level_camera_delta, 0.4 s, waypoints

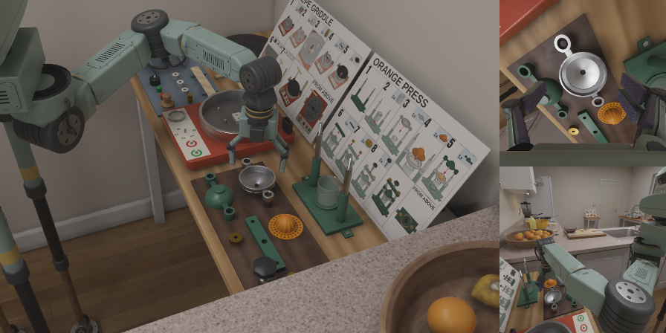R 28 858 1006, -1 100 0, 99 1 -12, 108. Base. Camera 947, 1 65 76, 100 -1 0

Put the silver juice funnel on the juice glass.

R500545500500500500494 B500500500
